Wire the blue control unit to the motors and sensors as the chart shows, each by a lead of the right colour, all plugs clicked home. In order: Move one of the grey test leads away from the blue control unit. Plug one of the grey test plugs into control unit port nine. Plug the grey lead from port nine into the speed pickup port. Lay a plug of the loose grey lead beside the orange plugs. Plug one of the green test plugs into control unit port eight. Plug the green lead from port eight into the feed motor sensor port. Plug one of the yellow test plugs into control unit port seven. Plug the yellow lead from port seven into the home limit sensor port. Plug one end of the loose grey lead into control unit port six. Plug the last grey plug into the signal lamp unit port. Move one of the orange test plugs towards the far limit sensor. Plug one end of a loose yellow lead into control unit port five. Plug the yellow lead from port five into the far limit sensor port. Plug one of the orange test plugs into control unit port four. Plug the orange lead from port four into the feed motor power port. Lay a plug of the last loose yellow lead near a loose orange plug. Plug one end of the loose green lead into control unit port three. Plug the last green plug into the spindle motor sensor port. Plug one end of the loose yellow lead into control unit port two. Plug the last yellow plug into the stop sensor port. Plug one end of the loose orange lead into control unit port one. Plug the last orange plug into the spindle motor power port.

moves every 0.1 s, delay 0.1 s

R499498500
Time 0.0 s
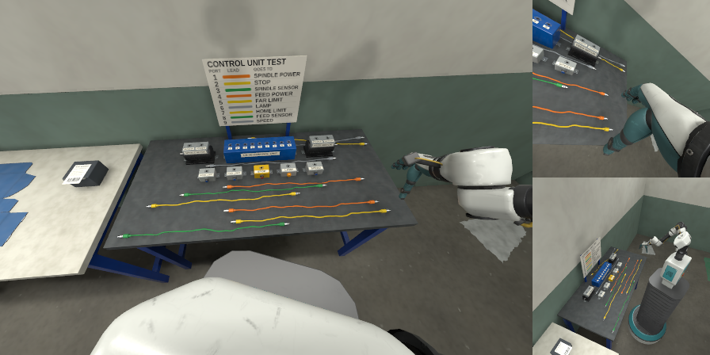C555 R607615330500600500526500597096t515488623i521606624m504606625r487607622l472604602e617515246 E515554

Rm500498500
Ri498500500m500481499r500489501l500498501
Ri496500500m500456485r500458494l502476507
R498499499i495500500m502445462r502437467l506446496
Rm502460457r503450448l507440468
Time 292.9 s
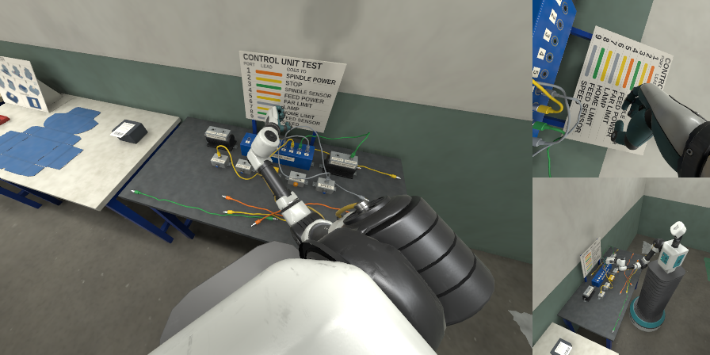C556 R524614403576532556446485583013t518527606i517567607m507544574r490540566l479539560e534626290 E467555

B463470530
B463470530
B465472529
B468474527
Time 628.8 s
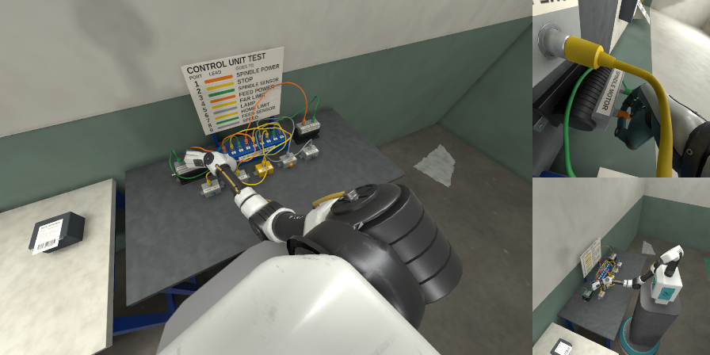C556 R418652390458534584410491458002t516535605i518558607m506546562r490543556l478542551e504620296 E461555

hold
hold
R500498498t503518489i504482489
Rt501507497i501493497
R502495493t500499500i500501500
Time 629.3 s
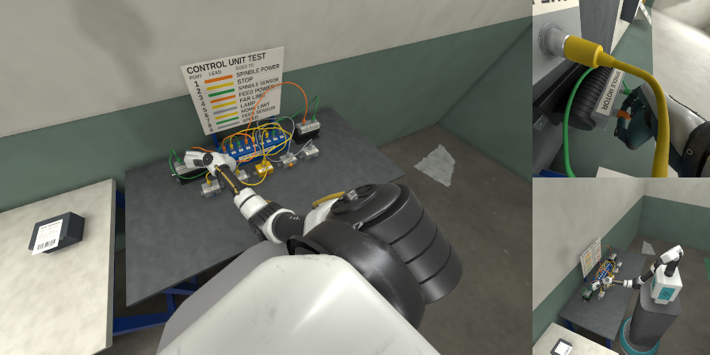C556 R418652390458533584410492458002t516535605i518559607m506546562r490543556l478542551e504620295 E461555

R505492488t500497500i500503500
R509487482t500495499i500504499
R513484480t499485501i498516500m500499505r500498504l500498504
R518481483t498482508i497524511m500499506r500499503l500499503
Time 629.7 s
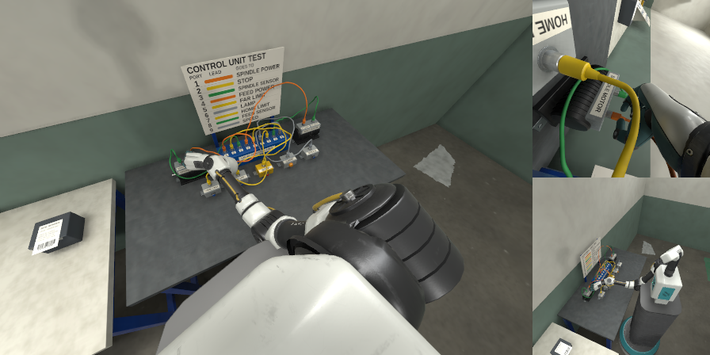C556 R422648384458534584410492458014t516527606i518566608m506545564r490542557l478541552e507624288 E461555

R523478488t498480513i498518511m500500506r500498506l501498506
R528473493t500487511i499509508m500500506r500500504l501499504
R529468495t499493505i500504503m500499505r500500504l500500503
R526460495t500498502m500499504r500500502l500500502
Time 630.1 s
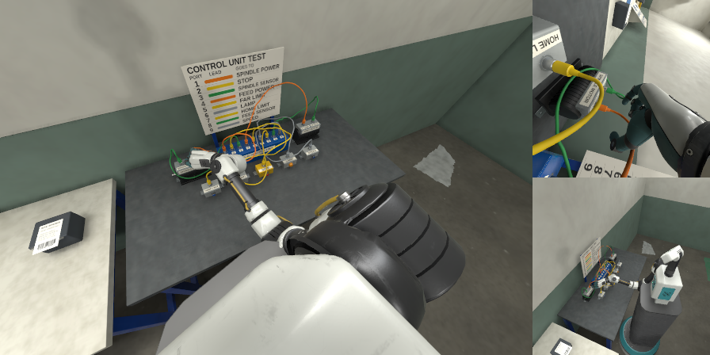C556 R433637380458533584410492458042t514507619i515585619m506544572r490541563l479539557e516628283 E461555

R521455493r500500502l500500502
R519452489t501500500
R520454485r500500502
R525463479t501499499r500499501
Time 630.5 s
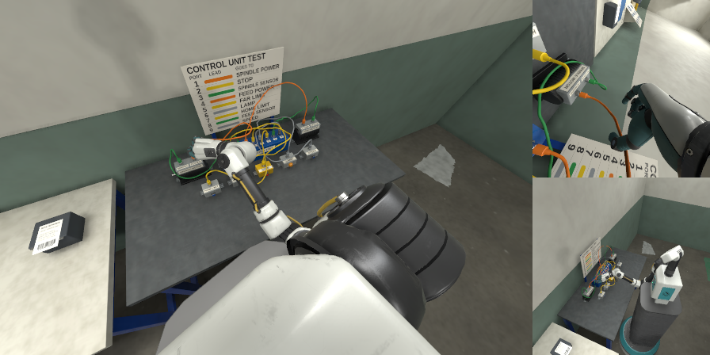C556 R441621377458533584410492458043t515507620i515587620m506544574r490541565l478539559e519629283 E461555

R531477474r500499501
R534493468
R534502465
R528503467
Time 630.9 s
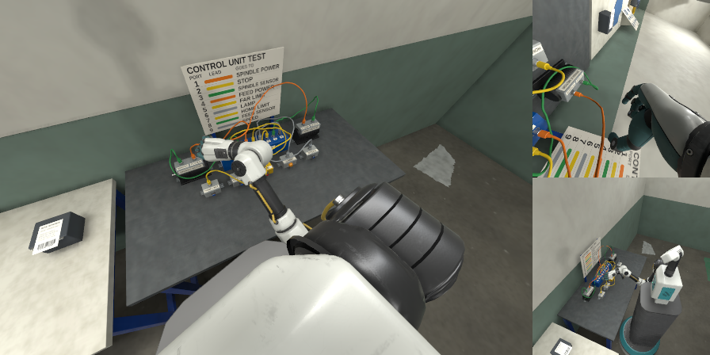C556 R454613365458534584410492458044t516507619i515587620m506544574r490540566l478539559e531631277 E461555

R522500472
R511498484
R502499495
hold
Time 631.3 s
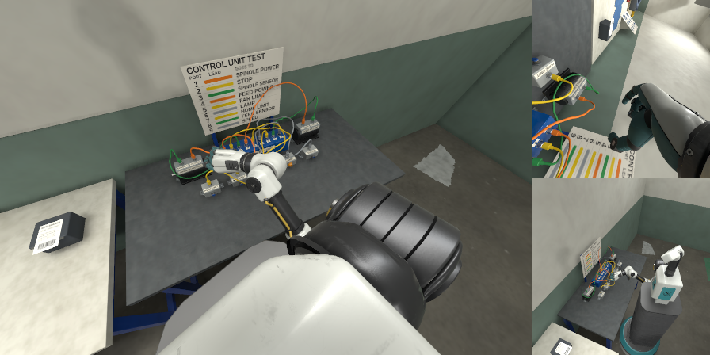C556 R462614356458533584410492458044t516507619i515587620m506544574r490540566l478539559e542631268 E461555

hold
R499499500
hold
hold
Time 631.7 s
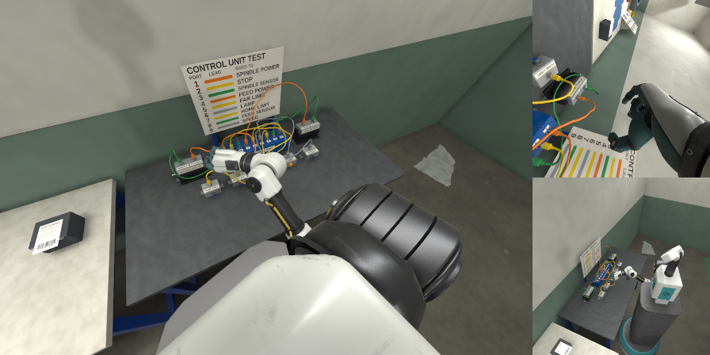C556 R462614356458533584410492458044t516507619i515587620m506544574r490540566l478539559e542631267 E461555

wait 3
R498499500
hold
R498500500
hold
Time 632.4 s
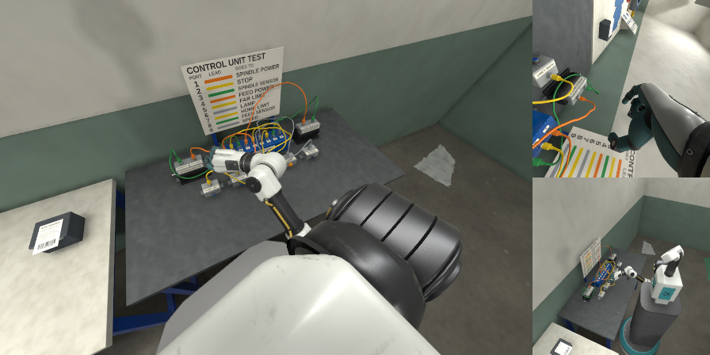C556 R462614356458533584410492458044t516507619i515587620m506544574r490540566l478539559e542631267 E461555

hold
hold
hold
hold
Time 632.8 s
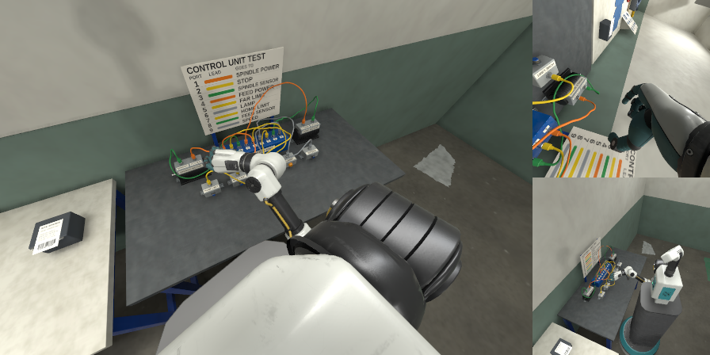C556 R461614356458533584410492458044t516507619i515587620m506544574r490540566l478539559e542631267 E461555

hold
hold
hold
hold
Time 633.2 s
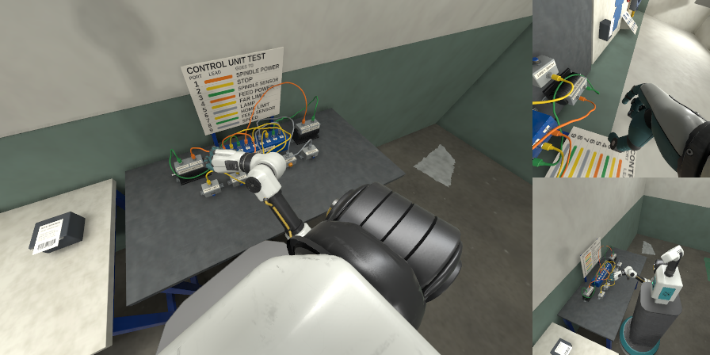C556 R461614356458533584410492458044t516507619i515587620m506544574r490540566l478539559e542631267 E461555

done
